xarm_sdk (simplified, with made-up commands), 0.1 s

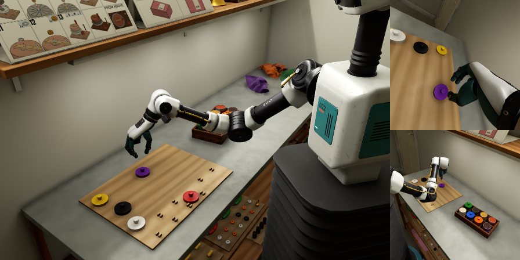R 569 -396 112, 0 0 -100, 98 21 0, 28, tips 15 25 124, 24 68 125, 6 68 125, -10 41 66, -21 39 60. Base. Camera 571 648 792, -18 -85 -50, -98 21 -1
arm.set_servo_cartesian([569.4, -395.5, 112.2, -179.9, 0.1, 102.1])
arm.set_gripper_position(247)
arm.move_thumb(15.1, 25.3, 123.8)
arm.move_index(23.7, 68.0, 125.0)
arm.move_middle(6.3, 68.3, 125.0)
arm.move_ring(-10.1, 40.5, 66.0)
arm.move_little(-21.5, 39.3, 59.6)
base.move(0.0, 0.0, 0.0)

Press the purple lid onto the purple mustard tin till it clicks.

arm.set_servo_cartesian([572.0, -399.3, 67.2, -180.0, 0.2, 102.1])
arm.set_gripper_position(249)
arm.move_thumb(14.4, 24.6, 123.8)
arm.move_index(23.8, 67.9, 125.1)
arm.move_middle(6.3, 68.2, 125.0)
arm.move_ring(-10.2, 40.4, 65.2)
arm.move_little(-20.9, 39.4, 58.9)
base.move(-0.2, 0.0, 0.0)
